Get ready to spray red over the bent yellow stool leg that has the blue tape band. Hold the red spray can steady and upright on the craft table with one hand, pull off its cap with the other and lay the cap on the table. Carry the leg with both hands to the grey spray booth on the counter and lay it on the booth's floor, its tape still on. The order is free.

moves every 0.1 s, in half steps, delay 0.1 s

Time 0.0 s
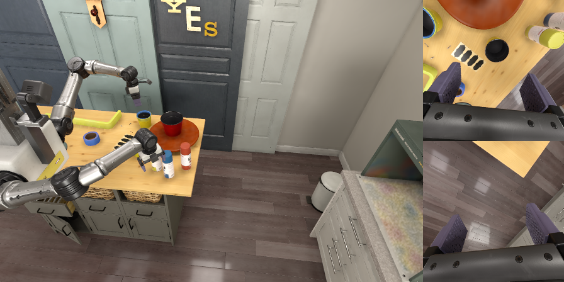C542 R440723460502599513580490559094e378688401 L395718584512599493527490404094e310674606

hold
B502500504
B507500514
B514500528
B521499543
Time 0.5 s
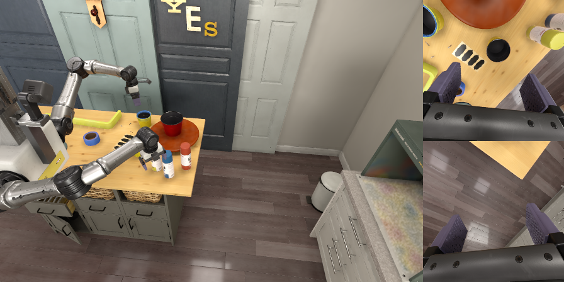C542 R442723463502599513579490561094e380688402 L394718587512599494530490405094e309674606

B527499555
B532498564
B535495571
B537493575
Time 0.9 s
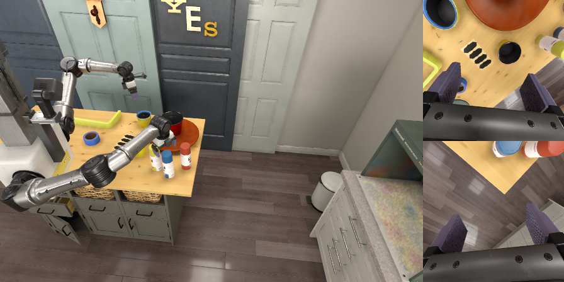C542 R451723484500599514570490571094e399688416 L386718600513599495543490410094e299674607

B537492576
B535490574
B532489569
B528489561
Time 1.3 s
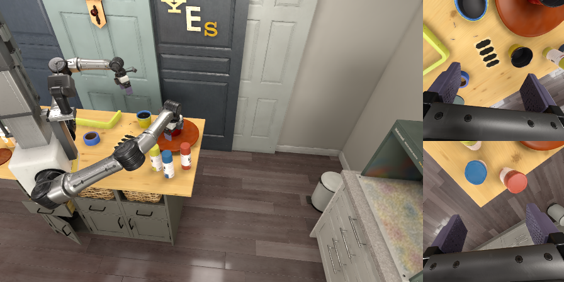C542 R459723520496599513550490586094e423688438 L369718616514599499563490423094e283674602

B522489551
B516491538
B510494524
B504498511
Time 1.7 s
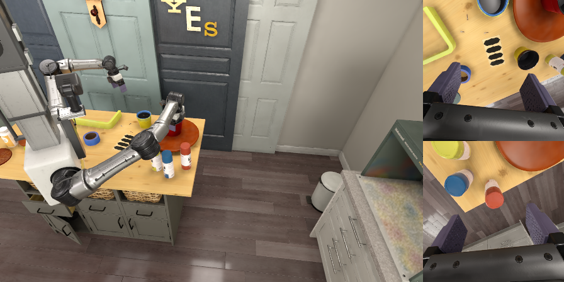C542 R460723538495599512538491592094e437688454 L357718621514599501573490433094e273674595

hold
hold
hold
hold
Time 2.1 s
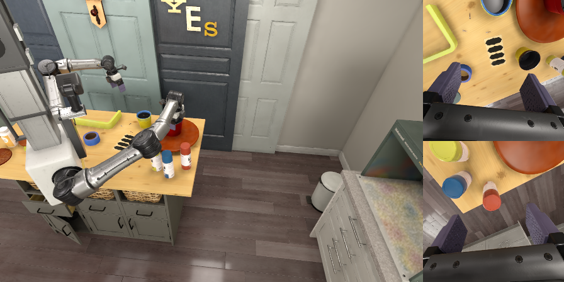C542 R460723539495599512537490592094e438688456 L356718621514599501574490433094e272674594

hold
hold
hold
L498504502
L493508505498498498500
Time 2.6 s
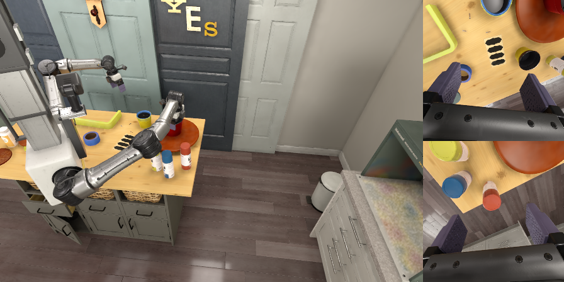C542 R460723539495599512537490592094e438688456 L356718621514599501574490433094e272674594

L489514509496498496500
L485520510494498495500e481538512
L485528512495498493500e478552518
L487536511493498491500e476558517
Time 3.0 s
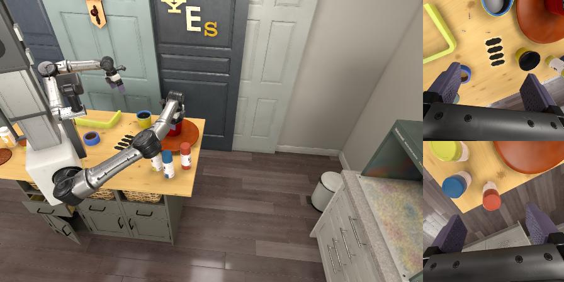C542 R460723539495599512537490592094e438688456 L354720623516599499574487435094e269679595

L489544509491500491500e480566520
L495552507489502491500e485578522
L506556503489504491500e493586525
L517560496489506491500e501592526
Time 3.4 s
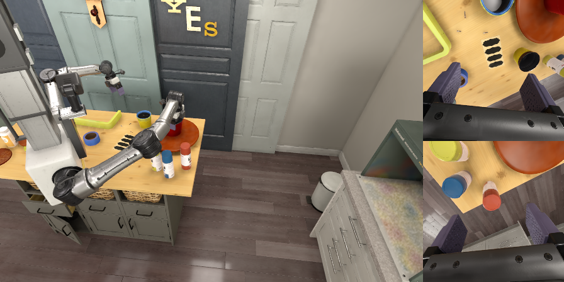C542 R460723539495599512537490592094e438688456 L351728625522597494574479436094e265693600

L532562487489510489500e515596528
L549562479491514489500e529600529
L564558469491518489500e547600529
L579550457493520489500e563594529
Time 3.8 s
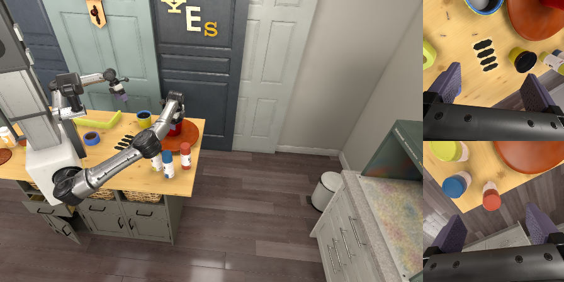C542 R460723539495599512537490592094e438688456 L356741623529595484568468434094e268713605

L593542446495524489500e578586525
L602528437499528490500e594570523
L609516428503530490500e609560518
L612502418507530491500e617544513
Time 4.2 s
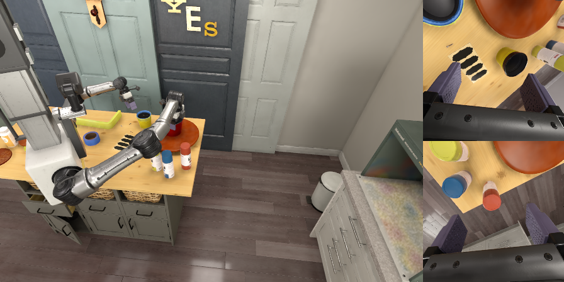C542 R460723539495599512537490592094e438688456 L376751612532591475551460424094e284731611

L611492412509530491500e622526508
L607484409513528493500e625510502
L599480409515524496500e623496496
L591476410516518498500e620482489
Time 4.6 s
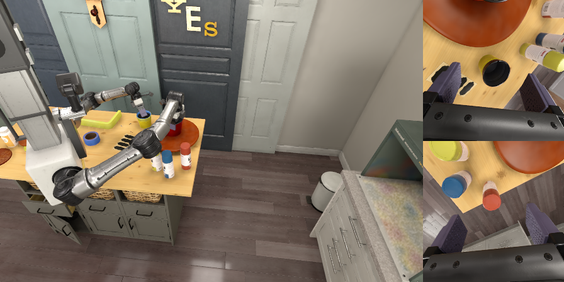C542 R460723539495599512537490592094e438688456 L400750594532591474531464412094e309738613

L582476417518512500500e610476484
L571476424518506502500e599470481
L562478431518500504500e593462476
L551480439520496504500e579458477
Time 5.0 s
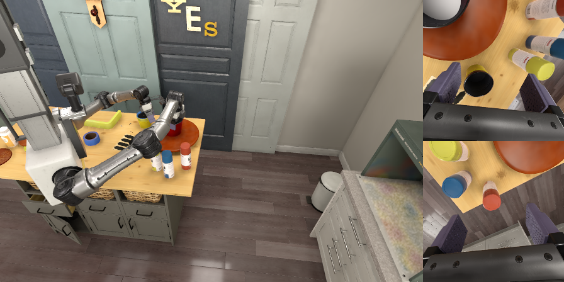C542 R460723539495599512537490592094e438688456 L417745576529594483522476406094e333733610

L544482449518494502500e565462477
L535484458516494500500e557468476
L528488467514494500500e542470481
L519492476510496501500
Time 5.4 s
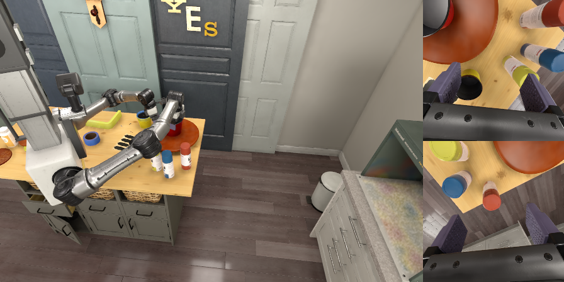C542 R460723539495599512537490592094e438688456 L426742566528596495525487404094e348725605

L512492483506496501500
L507498493
L502498498
hold
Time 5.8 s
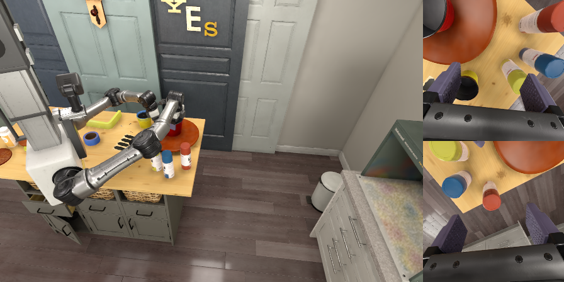C542 R460723539495599512537490592094e438688456 L430740561527596502529494404094e353722602

hold
hold
R507508491504502504500 L505502494500502498500
R514518481507504509500 L511502491
R524532466512508515500 L522506482502504500500
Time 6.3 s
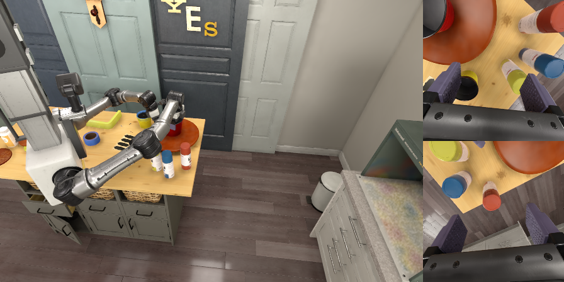C542 R460723539494599513537490592094e439688455 L430740561528596502528494404094e353722602

R533540455518510522500 L529508477502506500500
R540548446521512527500 L533510472502508498500
R543552442523512529500 L535510472502508496500
R543554440523512531500 L535510472502508498500
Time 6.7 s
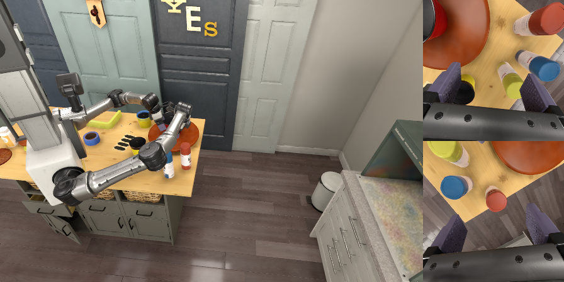C542 R467731530481595525545486588094e447697443 L436741556528596502524495403094e359722599

R543554440521512531500 L535510472502506498500
R545552443521512529500 L536510470502506498500
R545552443523514529500 L536510470500508498500
R545552443523514529500e509562441 L535510472500508498500
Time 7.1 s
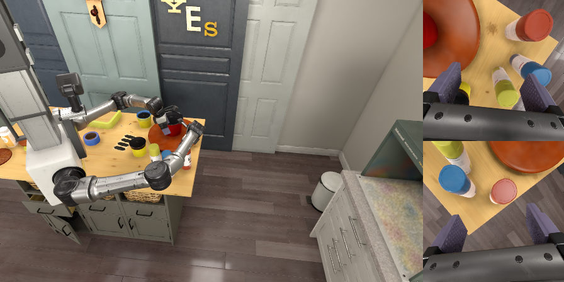C542 R476742518464583542556483581094e453710427 L444744550530595502519497402094e365723594

R545550443523512529500e506558450 L535510472502508498500
R542550446523512529500e502558462 L535510472502508498500
R540554448523514529500 L535510472502508496500
R528560467523514529500 L535510472502506496500
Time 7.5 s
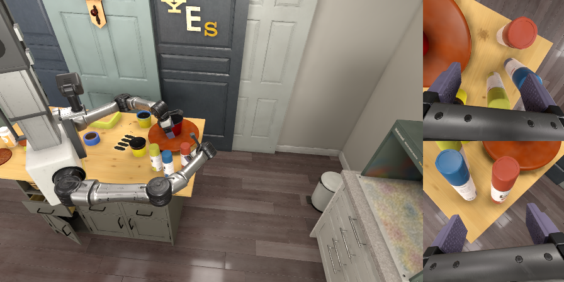C542 R485753506453566559567483572094e454723417 L451746544531595501513497401094e372723588

R514568487521512529500 L535512472502506498500
R499576512521512529500 L536510470500508498500
R489580525523512529500 L535510472500508498500
R482582532523512529500 L533514474502508498500
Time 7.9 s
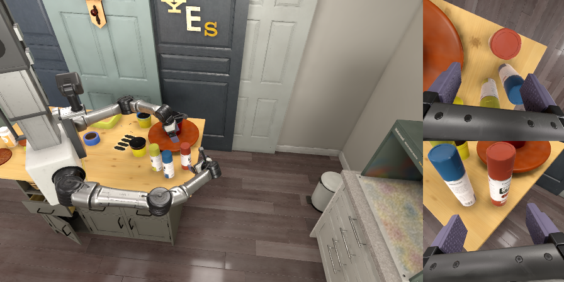C542 R489767502448545572577488563094e452738415 L459748538533595501508498400094e378723582

R480580534523514529500 L531516477502508498500
R479574540521514529500 L526520483502506498500
R479564540519512526500 L519526490502506498500
R482544536514508520500 L511524495
